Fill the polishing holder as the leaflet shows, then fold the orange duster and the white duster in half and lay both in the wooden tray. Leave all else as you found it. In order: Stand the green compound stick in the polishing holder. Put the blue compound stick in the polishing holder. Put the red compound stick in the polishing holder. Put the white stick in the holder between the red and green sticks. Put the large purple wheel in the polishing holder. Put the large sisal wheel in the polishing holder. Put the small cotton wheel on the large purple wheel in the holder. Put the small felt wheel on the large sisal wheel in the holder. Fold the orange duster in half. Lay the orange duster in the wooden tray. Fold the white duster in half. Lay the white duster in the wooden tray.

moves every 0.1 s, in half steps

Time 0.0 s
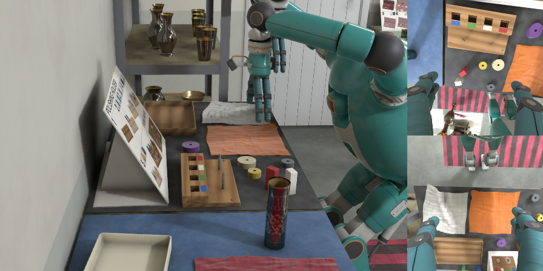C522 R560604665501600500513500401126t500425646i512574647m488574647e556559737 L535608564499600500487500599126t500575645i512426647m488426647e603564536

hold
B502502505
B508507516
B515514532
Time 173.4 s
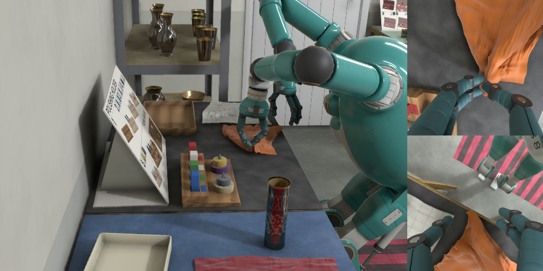C522 R572651664507600505559500419078t500452646i512549647m488545646e562556725 L535653610485599500599515504000t500518643i512508642m488508643e565574541

R491500495497486503500t500507500i500496500m500495500
R491500495497486503500t500504500i500496500m500495500
R489502496500486503500t500506500i500495500m500496500
R489504496500486503500t500504500m500495500
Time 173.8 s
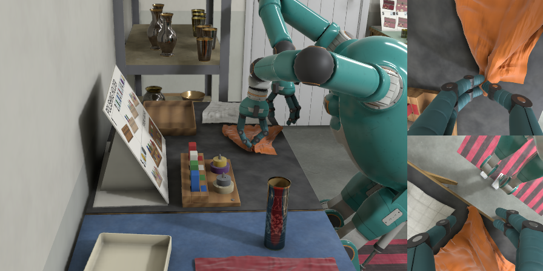C522 R570652663505600505567500426066t500458646i512543647m488540646e561557726 L535653610485599500599515504000t500518643i512508642m488508643e565574541

R489504496497486503500t500504500i500495500m500495500
R489504496497486503500t500505500i500495500m500495500e501500502
R489504496497486503500t500505500i500495500m500495500
R491502495497486503500t500505500i500495500m500495500
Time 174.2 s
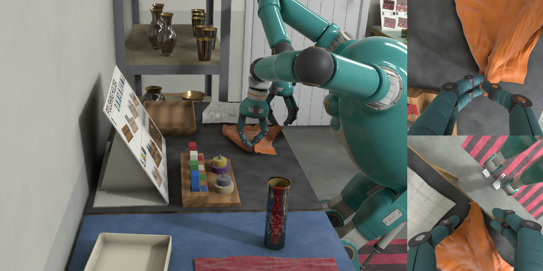C522 R568653662503600503575500433055t500463646i512538647m488535646e561558726 L535653610485599500599515504000t500518643i512508642m488508643e565575541

R491502495497486503500t500505500i500495500m500495500
R489504496497484503500t500505500i500495500m500495500
R489504496497486503500t500505500i500495500m500495500
R489504496497488503500t500504500i500495500
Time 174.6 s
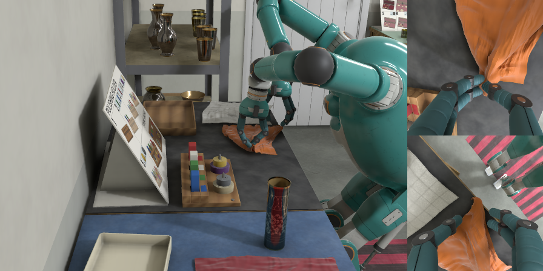C522 R565653661500600500581500442044t500469646i512532647m488529647e560560727 L535653610485599500599515504000t500518643i512508642m488508643e565575541

R495502497498492501500t500503499i500498499
Rt500510497i500492498m500493498
R500500500t500501500i500497500m500499500
Rm500501501
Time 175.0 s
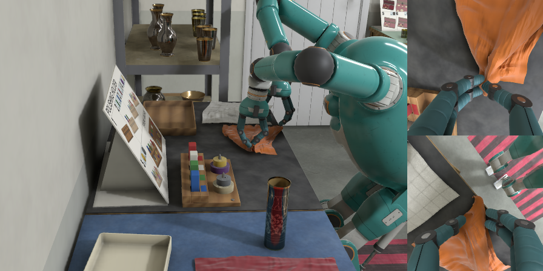C522 R565653661500600500583500444034t500474645i512527646m488525646e560560727 L535653610485599500599515504000t500518643i512508642m488508643e565575541

Ri500501501m500503501
hold
R500502500t500499500
R503510497
R505520496
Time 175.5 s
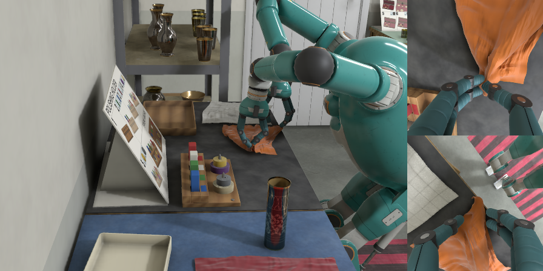C522 R565655661500600500583500444039t500471645i512528647m488528647e560561726 L535653610485599500599515504000t500518643i512508642m488508643e565575541

R503522495
R502522496
R502518499
R502514499e497500493
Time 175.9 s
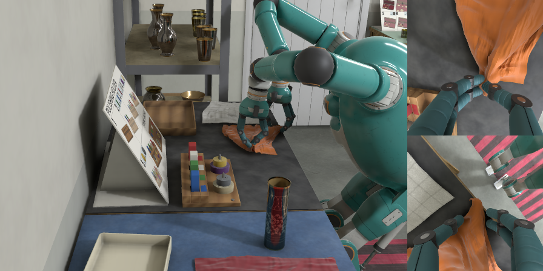C522 R566659660500600500583500444039t500471645i512528647m488528647e558563724 L535653610485599500599515504000t500518643i512508642m488508643e565575541

R500508500
hold
hold
hold
Rt500505500i500495500m500495500
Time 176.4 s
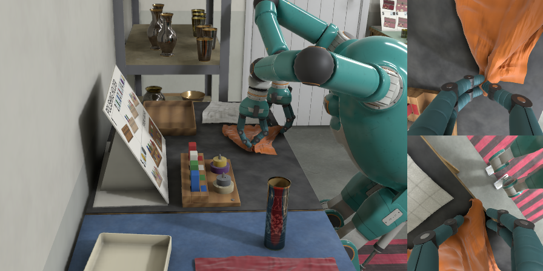C522 R566660660500600500583500444039t500471645i512528647m488528647e558563724 L535653610485599500599515504000t500518643i512508642m488508643e565574541

hold
Rt500505500i500495500
Rt500505500i500495500m500495500
Rt500505500i500495500m500495500
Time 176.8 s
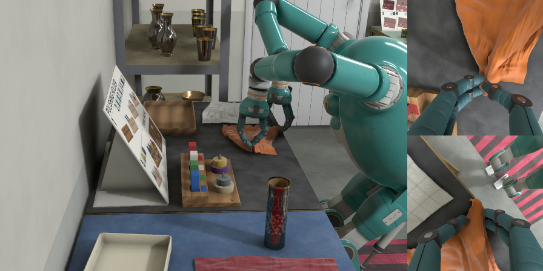C522 R566660660500600500583500444028t500478645i512522647m488524647e558563724 L535653610485599500599515504000t500518643i512508642m488508643e565574541

Rt500505500i500495500m500495500
Rt500505500i500500499m500495500
Rt500505500i500500499m500495500
Rt500505500m500495500
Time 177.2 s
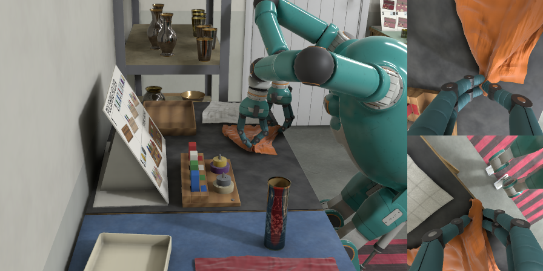C522 R566660660500600500583500444019t500483645i512522646m488518647e558563724 L535653610485599500599515504000t500518643i512508642m488508643e565574541

Rt500505500m500495500
R499502498t500505500m500494500
Rt500505500m500494499
Rt500505500m500494499
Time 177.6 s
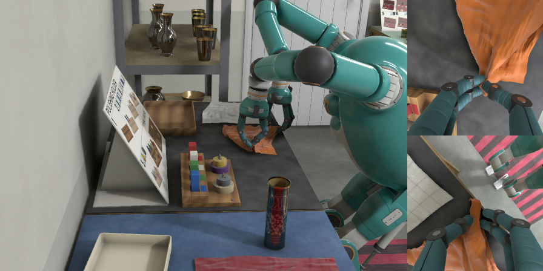C522 R566660660500600500583500444011t500489645i512521646m488514647e558563724 L535653610485599500599515504000t500518643i512508642m488508643e565574541

Rt500505500m500494499
Rt500505500m500494500
Rt500505500m500494500
Rt500506499m500494499
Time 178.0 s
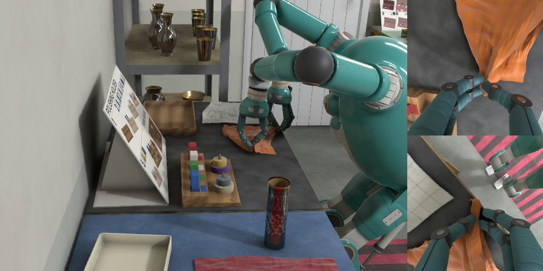C522 R566660660500600500583500444005t500494646i512521646m488511647e558563724 L535653610485599500599515504000t500518643i512508642m488508643e565574541

Rt500506499m500493499
Rm500493499
Rt500505498i500498500m500494498
Rt500515492i500489497m500486494
Rt500524485i500481494m500478489
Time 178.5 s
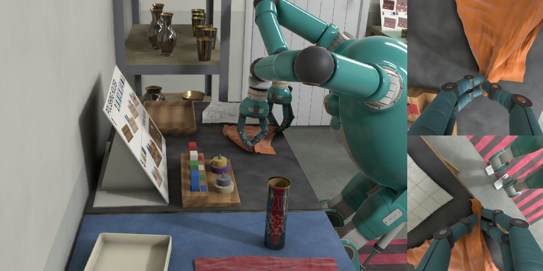C522 R566660660500600500583500444000t500498645i512517645m488510648e558563724 L535653610485599500599515504000t500518643i512508642m488508643e565574541

Rt500526483i500481493m500476488
Rm500475488
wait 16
R504500502500498497500 L506502508
R510498502499498496500 L517502517
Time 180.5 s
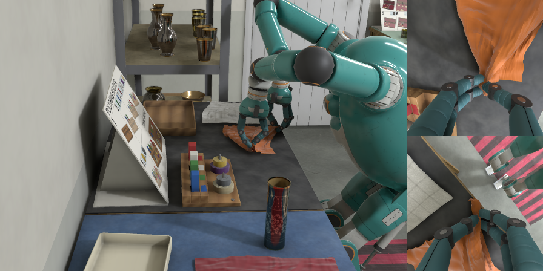C522 R566660660501600500583499444000t500499645i512514645m488510648e558563724 L536653611485599500599515504000t500518643i512508642m488508643e565574542

R515498503501496494500 L523502522
R521498504501494494500i500486494 L526502523
R521500504501492494500 L526502526
R519500505502492493500 L526502526
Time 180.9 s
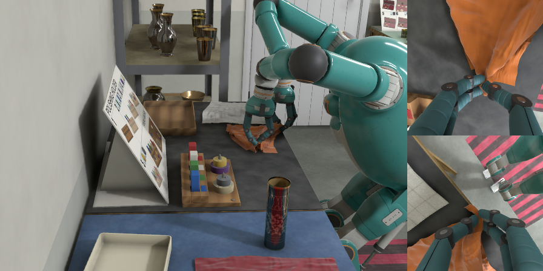C522 R570659661505600500585496448000t500499644i512513644m488510647e558563725 L541654616485599499599515504000t500518643i512508642m488508643e562574545

R519500505502494493500 L524502524
R519500505501494494500 L521502519e491490520
R517500505501494494500 L513502513
R517500505501492494500t500524484
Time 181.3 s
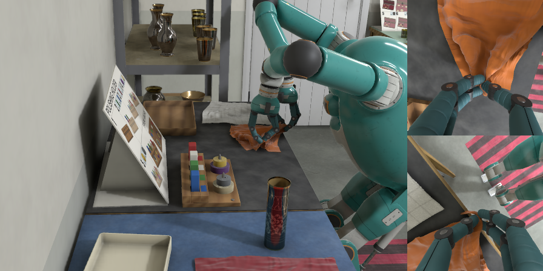C522 R574659663509600501587493452000t500499644i512513644m488509647e557564726 L545654620485599499599515504000t500518643i512508642m488508643e560572549

R517500505499492493500
R518498503501494492500
R519498505502494493500
R521500504501494494500
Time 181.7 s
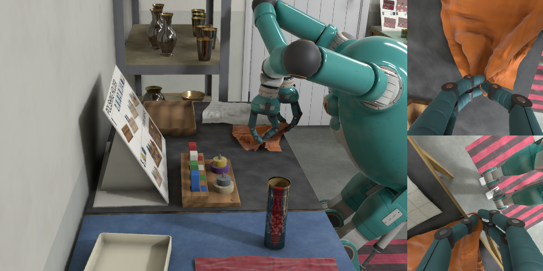C522 R575659664513599503590490457000t500499644i512512644m488509648e557566727 L545654620485599499599515504000t500518643i512508642m488508643e560572549

R518500503
R514498502500498497500
hold
hold
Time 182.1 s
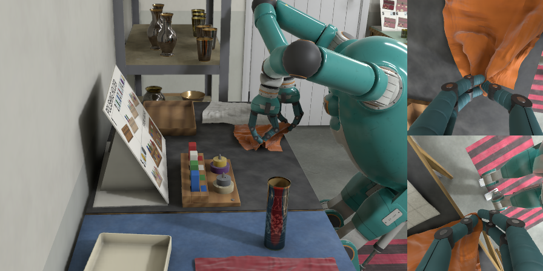C522 R577659664514599503590489459000t500499644i512512644m488509648e557566727 L545654620485599499599515504000t500518643i512508642m488508643e560572549

hold
hold
L503498500
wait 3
R513502500
R517504502e501496494
R517504502e501496494
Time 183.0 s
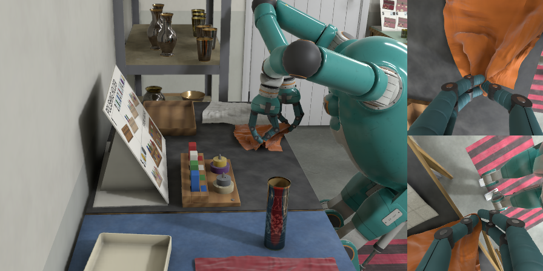C522 R577660664513599503591489459000t500499645i512512644m488509648e557566727 L545654620485599499599515504000t500518643i512508642m488508643e560572549

R518504503e501498494
R520506502
R520506502
R521506504
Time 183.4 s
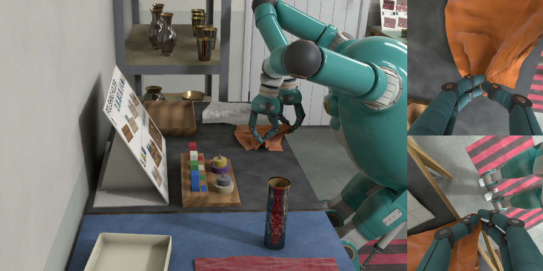C522 R579661664513599503591489459000t500498645i512512644m488508648e557566726 L545654620485599499599515504000t500518643i512508642m488508643e560572549

R521506504
hold
hold
hold
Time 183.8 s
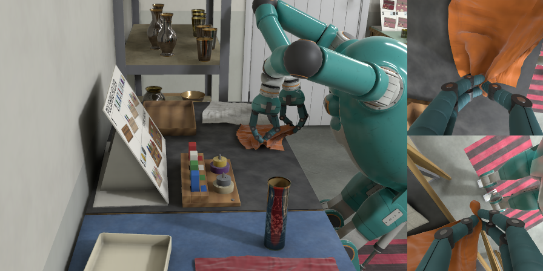C522 R581662665514599503590488459000t500499644i512512644m488509647e557566725 L546654620485599499599515504000t500518643i512508642m488508643e560572549

L499500498
hold
hold
hold
R498482501500502500500 L499498498
